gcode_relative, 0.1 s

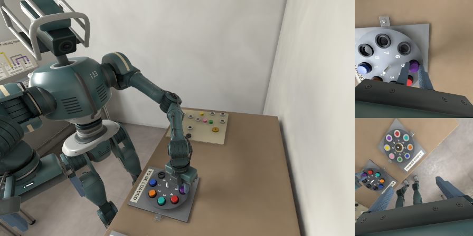R 476 -271 1165, 0 0 -100, -18 -98 0, 110. L 554 70 914, 0 0 -100, 99 12 0, 24. Base. Camera 866 -233 1542, -58 59 -56, 75 66 -9

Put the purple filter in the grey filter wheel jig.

T2 G91 G1 X-0.1 Y-0.1 Z-1.0 A0.0 B0.0 C0.0 S17.0
